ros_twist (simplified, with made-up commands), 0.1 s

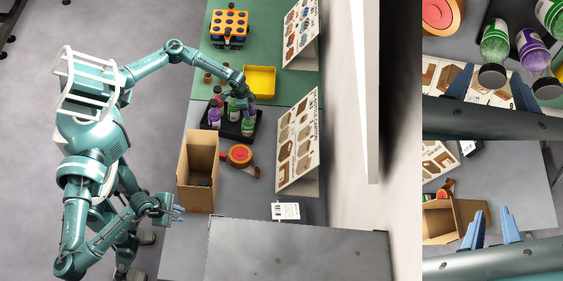R 410 -295 1222, 48 30 -82, 0 -94 -35, 24. L 611 335 1042, 27 -1 -96, 3 100 0, 56. Base. Camera 631 -1033 2703, -8 58 -81, 99 11 -2

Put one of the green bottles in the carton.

right_twist: {linear: {x: 0.000, y: 0.000, z: 0.000}, angular: {x: 0.00, y: 0.00, z: 0.00}}
right_gripper: {position: 0.024}
left_twist: {linear: {x: -0.002, y: 0.001, z: 0.004}, angular: {x: 0.00, y: 0.00, z: 0.00}}
left_gripper: {position: 0.016}
cmd_vel: {linear: {x: 0.000, y: 0.000}, angular: {z: 0.00}}
